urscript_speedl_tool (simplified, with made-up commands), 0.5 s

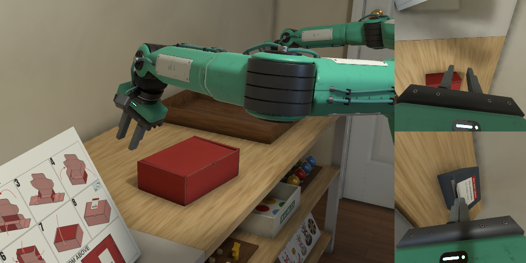R 246 564 2264, -60 68 42, -56 -73 39, 0. L -146 463 1190, -33 91 25, -72 -42 55, 30. Base. Camera 664, 1 35 94, 100 -2 0

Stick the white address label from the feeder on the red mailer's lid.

right: speedl(in_tool([-0.001, 0.075, -0.034, 0.00, 0.00, 0.00]), a=5)
right: rq_move(255)
left: speedl(in_tool([-0.001, 0.000, -0.001, 0.00, 0.00, 0.00]), a=5)
left: rq_move(186)
set_base([0.001, 0.000, 0.001])
